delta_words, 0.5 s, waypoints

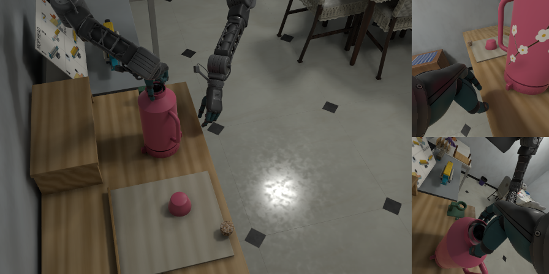R -165 974 1061, 1 100 0, 22 0 98, 67, tips 15 6 124, 24 88 126, 6 87 125, -10 41 66. L -13 1211 1143, -40 91 -11, -26 0 96, 22, tips 15 -21 125, 15 -72 125, 6 -43 74, -10 -40 66. Base. Camera 1263, 0 75 66, 100 0 0

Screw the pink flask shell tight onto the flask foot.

R right 0 tipaway 0 close 20t503542492i498478498m500478495r500500495 L away 1 close 1t500500500i499500500m500500500r500500500 B501500500
